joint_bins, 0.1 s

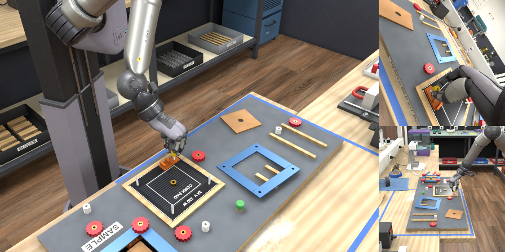R joints 133 -10 -39 129 -56 47 53, 422 -303 58, 0 0 -100, 100 -7 0, 5, tips 12 25 105, 13 47 106, 5 38 52, -8 36 47. Torso joints 778. Camera 690 -921 660, -28 74 -61, 94 35 0

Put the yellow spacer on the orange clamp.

126 128 128 128 130 129 127 0 128 128 128 128 128 128 128 128 128 128 128 128 128
